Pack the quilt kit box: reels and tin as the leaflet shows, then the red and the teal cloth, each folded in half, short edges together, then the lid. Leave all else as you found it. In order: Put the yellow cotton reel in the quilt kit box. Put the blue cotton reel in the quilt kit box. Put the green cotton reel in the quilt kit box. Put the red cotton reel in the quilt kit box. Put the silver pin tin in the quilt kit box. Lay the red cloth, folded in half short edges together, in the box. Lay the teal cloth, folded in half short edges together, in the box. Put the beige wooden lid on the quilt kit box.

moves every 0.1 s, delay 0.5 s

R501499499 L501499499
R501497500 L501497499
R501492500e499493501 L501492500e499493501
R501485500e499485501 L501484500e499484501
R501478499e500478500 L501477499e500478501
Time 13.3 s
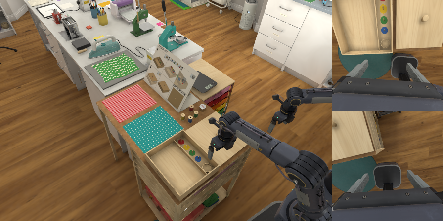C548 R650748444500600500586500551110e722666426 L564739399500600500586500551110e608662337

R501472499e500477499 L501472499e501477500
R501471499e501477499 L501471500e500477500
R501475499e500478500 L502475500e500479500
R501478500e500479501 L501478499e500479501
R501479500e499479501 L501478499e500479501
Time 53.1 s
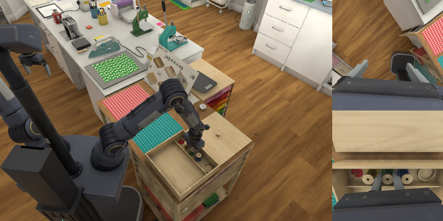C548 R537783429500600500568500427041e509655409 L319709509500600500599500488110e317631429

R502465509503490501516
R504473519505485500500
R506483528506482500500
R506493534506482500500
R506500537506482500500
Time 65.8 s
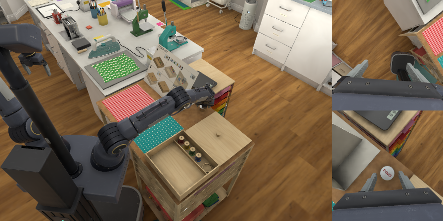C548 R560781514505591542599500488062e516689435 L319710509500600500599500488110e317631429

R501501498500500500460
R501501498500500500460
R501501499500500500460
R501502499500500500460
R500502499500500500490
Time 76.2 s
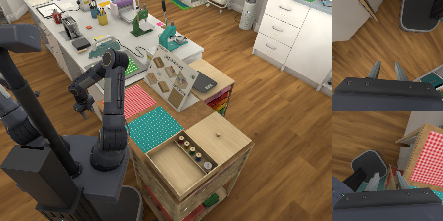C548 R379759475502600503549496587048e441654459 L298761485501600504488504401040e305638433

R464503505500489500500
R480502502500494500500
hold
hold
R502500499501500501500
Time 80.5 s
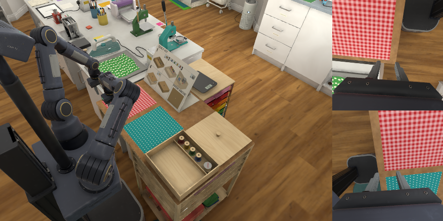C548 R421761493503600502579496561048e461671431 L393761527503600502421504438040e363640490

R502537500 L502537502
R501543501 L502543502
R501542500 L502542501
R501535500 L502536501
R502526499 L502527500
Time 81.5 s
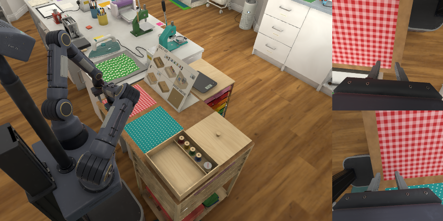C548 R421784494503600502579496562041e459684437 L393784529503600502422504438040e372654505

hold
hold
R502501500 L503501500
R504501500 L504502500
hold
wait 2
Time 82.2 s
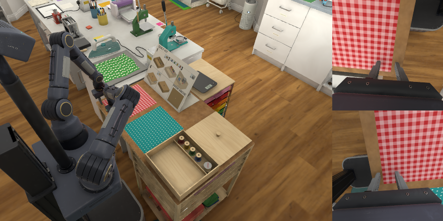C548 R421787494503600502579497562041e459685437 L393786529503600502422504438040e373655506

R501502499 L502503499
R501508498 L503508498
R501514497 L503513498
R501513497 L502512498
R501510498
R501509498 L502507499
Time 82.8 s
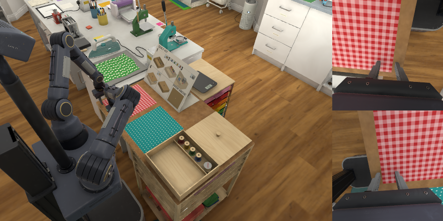C548 R422787494503600502579497561041e459685437 L393787529503600502422504438040e373656506

R501507498 L502506499
R501506498 L502505499
R501505498500500499492 L502504499500500499492
hold
L502503499
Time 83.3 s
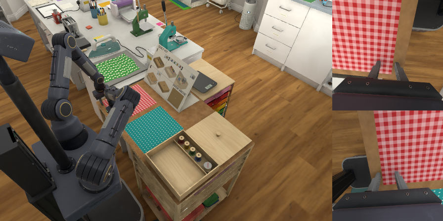C548 R421789493502600502579497562040e459687438 L394789529502600502421503438040e375657507

R503505500501500499500
R504504501501500499491 L504503500501500500492
R505504501 L505503501
R507505502500500499490 L506503502500501500492
R508505504 L507504503500500499500
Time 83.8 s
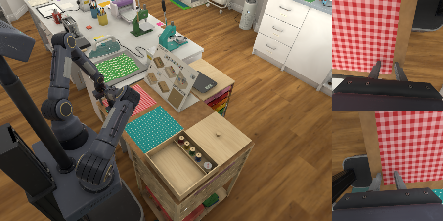C548 R421789493502600502579498562033e459687438 L393789529502600501422503438032e375657507

R506505502500500500495 L506504502500500499494
R508505503 L507504503
R507505503500500500495 L506504503500500500495
R508505504 L508504504
R507505503 L507505503
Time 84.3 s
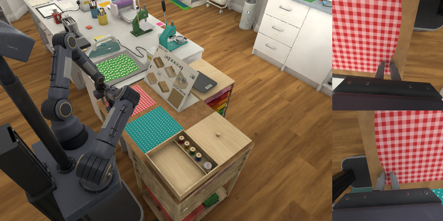C548 R422789494503600502579497562014e459687438 L394789529502600502421503438015e375657507

R508505504 L507504503
R508506504 L508504504
R507505503
hold
hold
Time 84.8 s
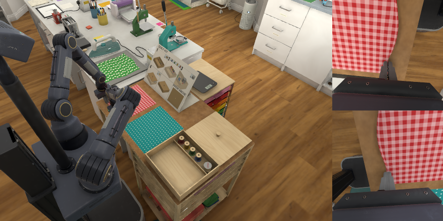C548 R424788495502600502579497562000e460688438 L396789530502600502422503438001e376658508

L504503501
hold
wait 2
R504501501501500499537 L503499501
R504497501 L503495501
R503493500 L502492500
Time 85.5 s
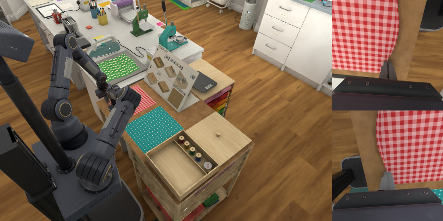C548 R425788496502600502579497562000e460688438 L397789531502600502422503438001e376658508

R501491499500500500500 L501491498
R501494499
hold
hold
L502501500
hold
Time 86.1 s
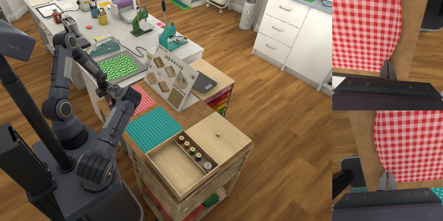C548 R426787496503600502579496562019e461686437 L398786532503600502421504438001e375656506

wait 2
R497503496
R494505494
R496505495
hold
R501502499
hold
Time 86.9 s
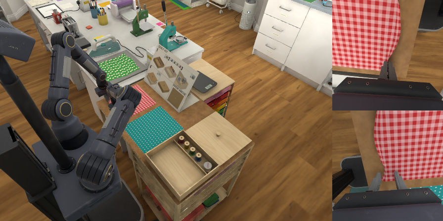C548 R425785496503600502579496562037e460685437 L398785532503600502421504438001e375655506

R501502499
R501508500
R501514500
R501513500
R501510500
R501508500 L501502500
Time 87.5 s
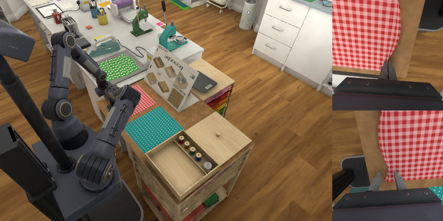C548 R423786494503600502579496562037e460685437 L398785532503600502421504438001e375656506

R501506499500500500492
hold
R502505500501500499500
R502504500
R502504500501500499492
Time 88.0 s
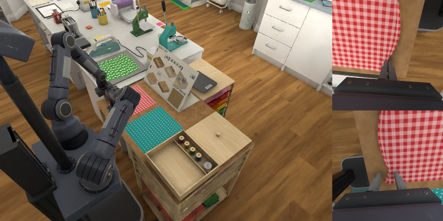C548 R423789494502600502579497562037e460687437 L398785532503600502421504438001e375656506

R503505501
R505505502500500500491
R507505503
R506505502500500500495
R507505503
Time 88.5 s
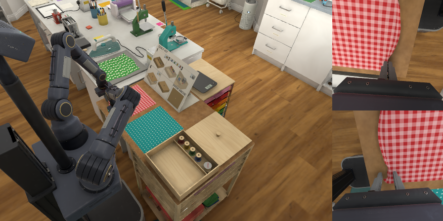C548 R423789494502600502579497562025e459687437 L398785532503600502422504438001e375656506

R506505502500500500495
R507505503
R507505503
R507505503
R507505503
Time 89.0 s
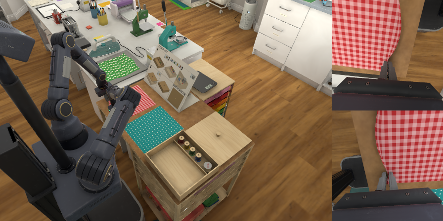C548 R424789495502600502579497562006e460687437 L398785532503600502421504438001e375656506

hold
hold
R505504501
hold
hold
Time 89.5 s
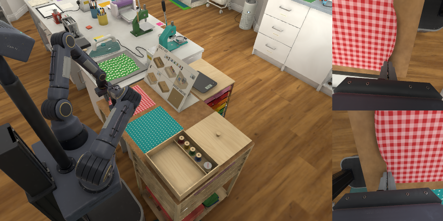C548 R426788497502600502578498562002e460688438 L398785532503600502421504438001e375656506

hold
hold
R505496501 L503495501
R507486502 L505486502
R507472504 L507475503
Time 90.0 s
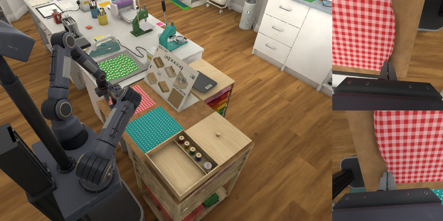C548 R426788497502600502579497562002e461688437 L398785532503600502421504438001e375656506

R508461505 L508466504
R509456505 L509462505
R509455506 L509461506
R508460505 L508466505
R507467504 L508471504
R505480502 L506483502
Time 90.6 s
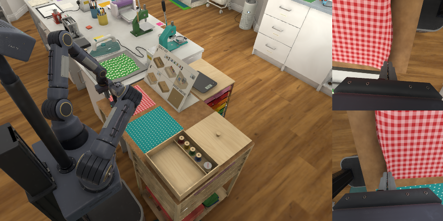C548 R429778499503600502579497562002e462682435 L399775533503600502421504438001e372650501

hold
hold
hold
hold
hold
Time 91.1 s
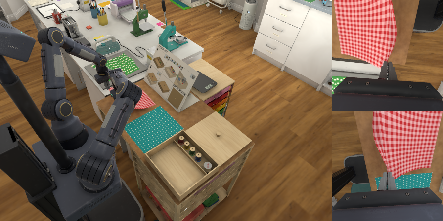C548 R432759501502600502579497562002e463674431 L403759535503600502422504438001e367643494

hold
R502502500
hold
hold
hold
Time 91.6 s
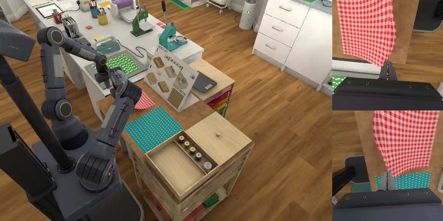C548 R432759501503600502579497562002e463674431 L403759535503600502422504438001e368643494

hold
hold
hold
R503493500 L503493501
R504482502e494497501 L505483503
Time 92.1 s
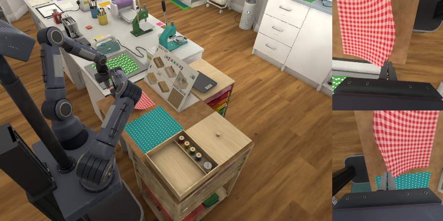C548 R432759501503600502579497562002e463674431 L403759535503600502422504438001e368643494

R507466504e493492499 L508469505
R510456505e490489498 L510458506
R511447507e487486498 L511450507
R510446506e485488500 L511449507
R513446504 L513448507
R517447500 L515448506
R523452491 L519450500
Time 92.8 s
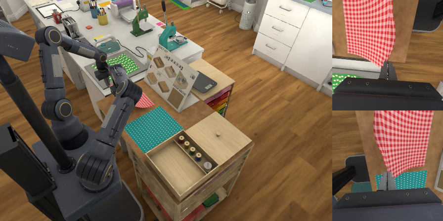C548 R434749503503600502579497562002e463670429 L404750537503600502421504438001e365639489

R530460480 L524454491
R537472468 L531463479
R540483461 L536473470
R541491459e524483465 L538484465
R541493458e522485464 L538491463
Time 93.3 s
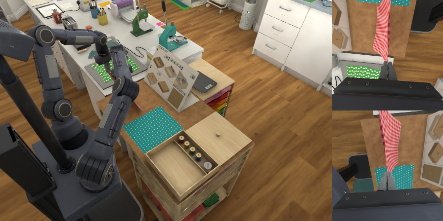C548 R440721504502600502579497562002e461662425 L410722540503600502422504438001e364635483

R541494457e518486463 L538495461
R542493456e515485461 L538495460
R542494456e512487462 L538495460
R541494457e509488462 L539494460
R541496457 L538496461
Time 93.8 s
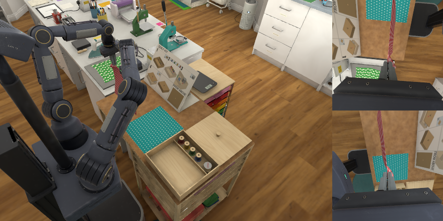C548 R458709487502600503578496562002e476651405 L426706527503600502421504438001e366633479

R542497457 L538496461
R542498456 L539497460
R542500457 L539498461
R543501456 L539500461
R542502457 L539501461
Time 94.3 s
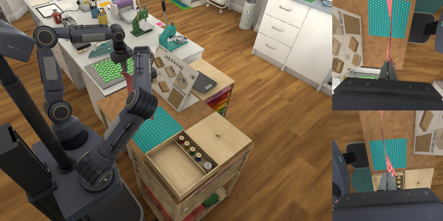C548 R478705466502600503578496562002e484645383 L445702506503600502421504438001e375633479

R543502456 L540502460
R543502456e495496472 L540503460
R543502455e495497474 L539503460
R543502455 L540503460
R543502456 L540503461
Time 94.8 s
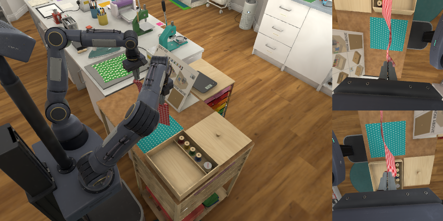C548 R498704444502600503578497562002e484641363 L464700485503600502421504438001e390635478

R543502456 L539503461
R544502455 L540503461
R542504457 L540503461
R539515462 L540503462
R534527467 L540505462
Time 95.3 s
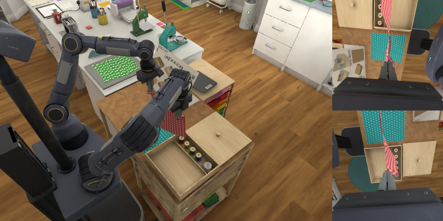C548 R518703422502600503578497562002e482641350 L484700464503600502421503438001e410640471

R522536479 L537515466
R510538492 L530528473
R503527500e501502496 L519537484
L510538494
L504525500
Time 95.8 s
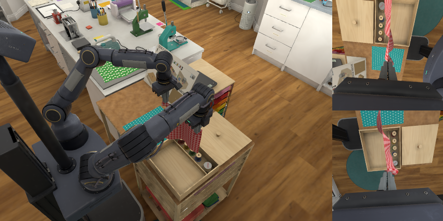C548 R537707401502600503578497562002e484643344 L503700443503600502421503438001e430651456

hold
hold
hold
hold
hold
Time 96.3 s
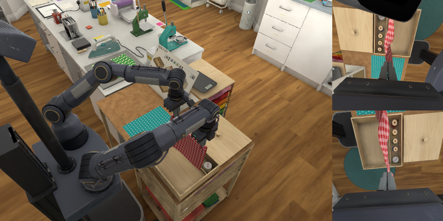C548 R540718398503600502579497562002e487646343 L512714433503600502422504438001e437658451

hold
hold
hold
hold
R501503499 L502502498
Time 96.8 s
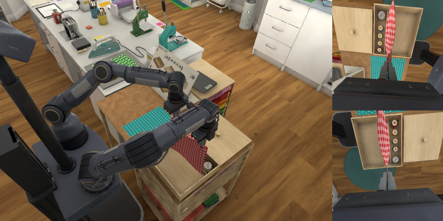C548 R540718398503600502579497562002e487646343 L512715433503600502422504438001e437658451

R494509494 L495509493
R487516488 L487516487
R482521484 L482521484
R480523483 L481523483
R480526482 L482525483
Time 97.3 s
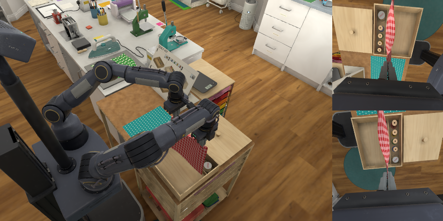C548 R540718398503600502579497562002e487646343 L512715433503600502422504438001e437658451

R481527483 L482526483
R482528484 L483528484
R483529485 L484529485
R484530486 L484529485
R485530487 L485529486
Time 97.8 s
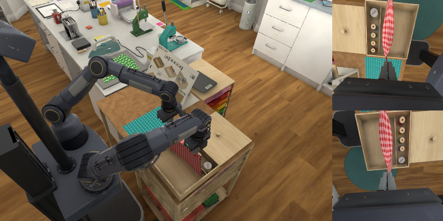C548 R531728390503600502579497562002e480642338 L502725426503600502421504438001e433653453

R485532487 L485531486e497498502
R486531487 L486531487e499499501
R486530488 L487531487
R488526490 L489526489
R493517493 L493517493
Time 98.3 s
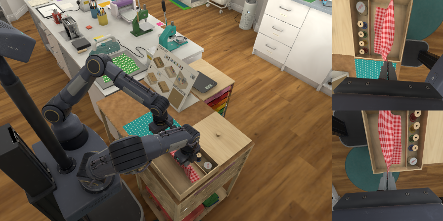C548 R521742382503600502578497562002e477641335 L493739418503600502422504438001e431651452

R498507497
hold
hold
hold
R502502500
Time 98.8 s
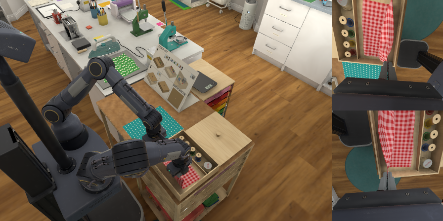C548 R514755377503600502578497562002e479643334 L486752412503600502422504438001e433653450

L502502500
hold
R510503506 L509504506
R520506514 L518505512
R528511521 L526509518
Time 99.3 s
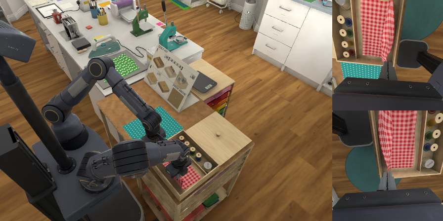C548 R514755377503600502579497562002e479643334 L486752412503600502422504438001e433653450

R530515523 L528513520
R529519521 L527517520
R527524519e524521511 L526520518
R524529517 L524525516
R521532516 L522528515
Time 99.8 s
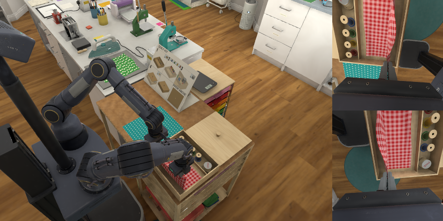C548 R520757382502600502579497562002e485647336 L491754417503600502422504438001e436657452

R518535513 L520531513
R515537510 L517532512
R510537506 L513534508
R507535504 L511536507
R504524502 L509535505
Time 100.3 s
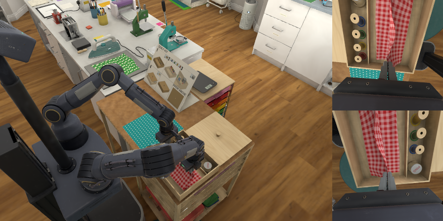C548 R533769392502600502579497562002e500661342 L503764426503600502421503438001e443668454

R503511501 L506532503
L504521501
L503510500
hold
hold
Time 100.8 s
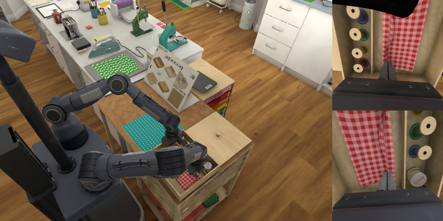C548 R537786395502600502579497562002e508673348 L509781430503600502422503438001e449681454

hold
hold
hold
R502502500500500500517 L502502500500500500517
hold
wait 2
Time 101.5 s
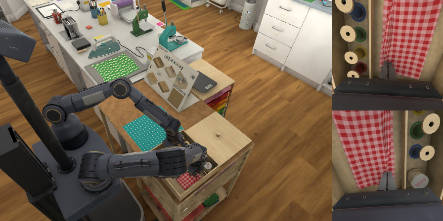C548 R537786395503600502579497562002e508673348 L509786431503600502421504438001e450685453

hold
hold
R501499500 L502499499
R501488500 L502488499
R502474500 L502473500
R501461500 L502460501
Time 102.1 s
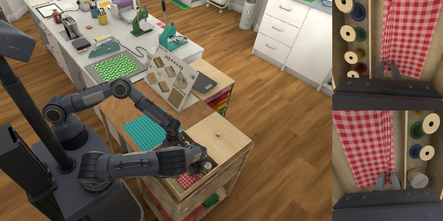C548 R537786395503600502579496562019e508673348 L509786431503600502421504438018e450685453

R498454502500500500522 L499454502500500501522
R486459509e478468495 L486460509
R472472517 L472472517
R462487523 L462487524
R458496527 L458496526
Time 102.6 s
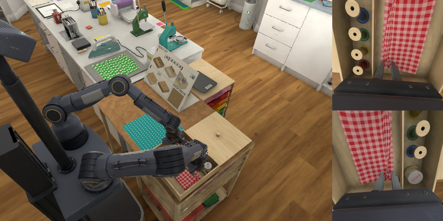C548 R537776395503600502579496562019e504666346 L509776431503600502422504438018e447678454

R456502527 L456501527e467470529
R455502527 L455502527
R456502526 L455502526
R456502526 L455502526
R455502527 L455501527
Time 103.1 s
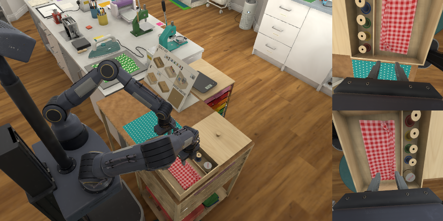C548 R522763404503600502578496562041e497655349 L494763440503600502421504438040e436661463

R455501527 L456501527
R455501528e494496532 L455502527
R456502527 L456502526
R456506527 L456505526
R457511526 L457510526
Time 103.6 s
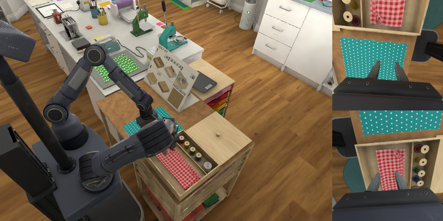C548 R498763418503600502579496562041e494651360 L470763453503600502422504438040e421650474

R463523523 L462523523
R471534518 L471535518
R483542511 L483542510
R492544505 L492544505
R499535501e499520528 L498535502
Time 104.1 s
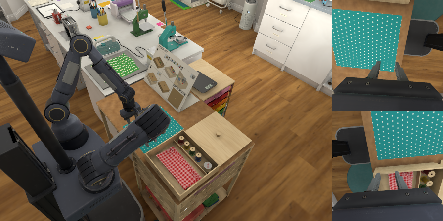C548 R474765432503600502579496562041e492651378 L446764467503600502422504438040e405643481

R501525500 L501525501
R502513500 L502512500
R501505501 L502504500
hold
hold
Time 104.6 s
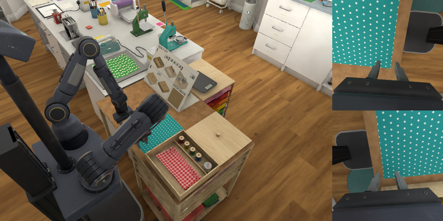C548 R465783437503600502579497562041e492662398 L437783472502600502421503438040e416651482

hold
hold
L503500501
R502500500
hold
L502501501
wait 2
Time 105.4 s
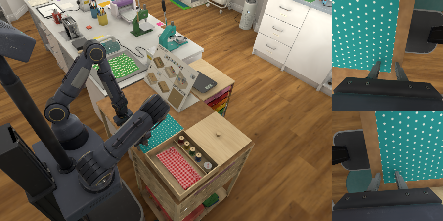C548 R465786437503600502578496562041e493664400 L437786472502600502422503438040e419653481

R501505500 L502505501
R501512499 L503511501500501500500
R501514499 L503513501
R502510500 L503509501
R502509501
R502507501 L503505501
